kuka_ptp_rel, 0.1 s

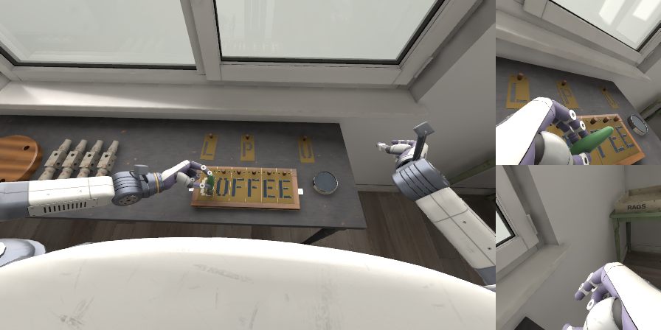R joints -14 55 -4 128 -3 -70 133, 498 -400 957, 74 20 -64, 26 -96 0, 21, tips 15 22 124, 15 72 125, 6 43 74, -10 40 66, -22 39 60. L joints 44 74 -96 118 46 11 82, 368 148 882, -15 -89 -43, -99 11 12, 14, tips 14 -31 124, 25 -60 126, 5 -62 125, -10 -43 56, -22 -42 51. Torso joints 744. Base. Head 4 60. Camera 116 5 1439, 50 4 -87, 7 -100 0

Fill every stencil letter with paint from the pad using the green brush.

R: GRIP(20.7)
L: PTP_REL {A1 0.14, A2 -0.22, A3 -0.29, A4 -0.37, A5 -0.19, A6 0.01, A7 0.23}
L: GRIP(0.4)
